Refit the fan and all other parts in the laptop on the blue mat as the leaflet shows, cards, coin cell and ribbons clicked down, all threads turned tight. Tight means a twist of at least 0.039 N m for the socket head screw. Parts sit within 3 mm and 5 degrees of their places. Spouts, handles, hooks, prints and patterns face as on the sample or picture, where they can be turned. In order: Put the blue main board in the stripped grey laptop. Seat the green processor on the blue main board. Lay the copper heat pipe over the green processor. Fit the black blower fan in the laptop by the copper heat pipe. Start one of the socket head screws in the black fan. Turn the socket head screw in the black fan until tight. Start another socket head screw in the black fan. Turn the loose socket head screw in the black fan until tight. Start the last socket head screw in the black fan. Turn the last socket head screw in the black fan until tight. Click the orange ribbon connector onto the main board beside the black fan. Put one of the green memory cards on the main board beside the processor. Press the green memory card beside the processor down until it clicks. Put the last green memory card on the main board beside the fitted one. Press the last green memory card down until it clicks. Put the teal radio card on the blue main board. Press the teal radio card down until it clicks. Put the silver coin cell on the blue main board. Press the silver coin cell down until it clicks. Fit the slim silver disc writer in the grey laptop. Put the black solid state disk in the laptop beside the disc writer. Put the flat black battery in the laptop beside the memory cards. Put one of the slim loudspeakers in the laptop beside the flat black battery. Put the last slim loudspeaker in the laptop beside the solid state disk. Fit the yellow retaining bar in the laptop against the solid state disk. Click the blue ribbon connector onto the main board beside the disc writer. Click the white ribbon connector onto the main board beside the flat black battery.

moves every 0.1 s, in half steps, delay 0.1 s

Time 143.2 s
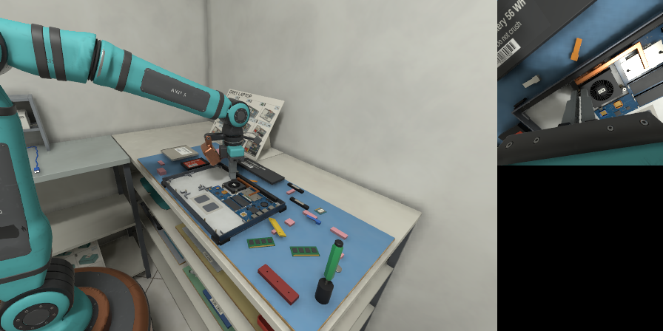C526 R489597428500600500534500406005

R498502499502586501500
R498502499499616502500
R498502500500624502500
R498502498500626500500
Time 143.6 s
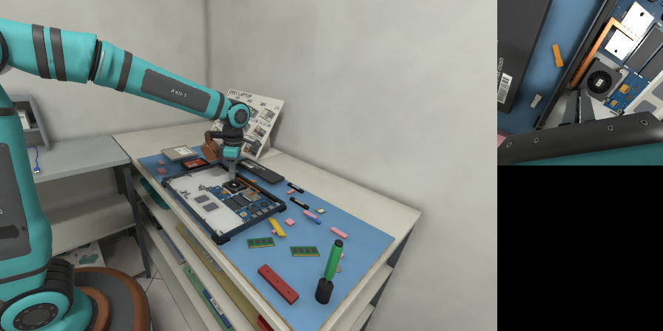C526 R489597428500600500480500402005

R497500499502626499500
R497500499500626500500
R497500500500626500500
R498500499500626500500
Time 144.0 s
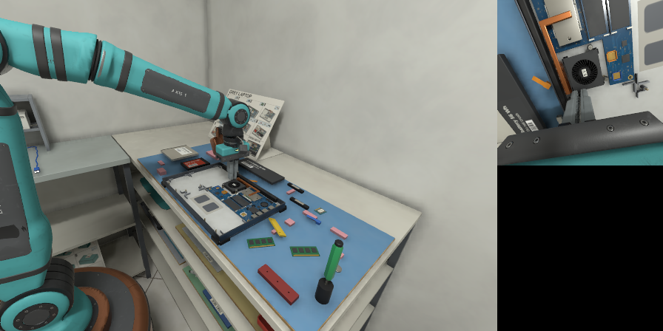C526 R489597428500600500415500447005

R498500499501626498500
R498500500500626498500
R498500500500626500500
R500500500500626500500
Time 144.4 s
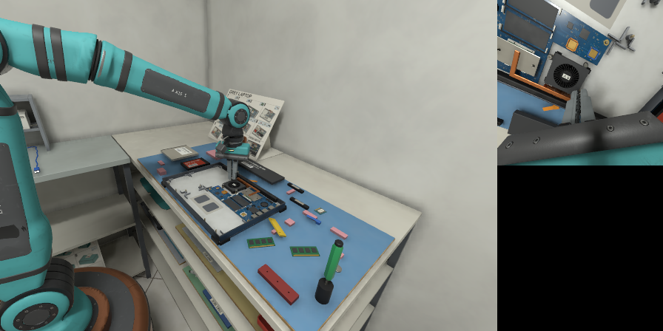C526 R489597428500600500403500526005

R500500500500626500500
R500500500502626499500
R500500500500626497500
R500500500499626497500
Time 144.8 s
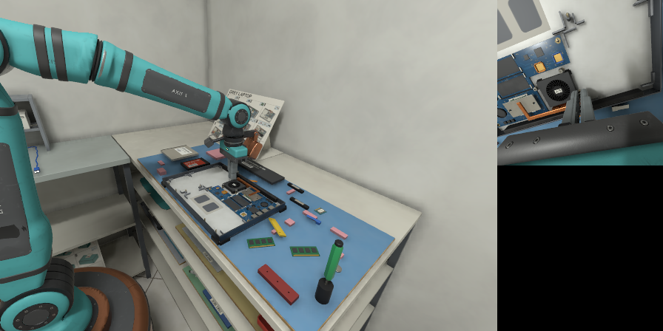C526 R489597428500600500452500588005

R500500500500626500500
R500500500500626500500
R500500498500626500500
R500500498500626500500
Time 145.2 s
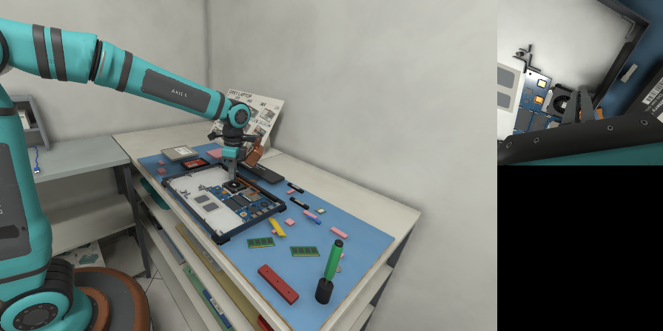C526 R489597429500600500531500595005

R499500498500626500500
R499500498500626500500
R499500499499626499500
R499500497498626499500
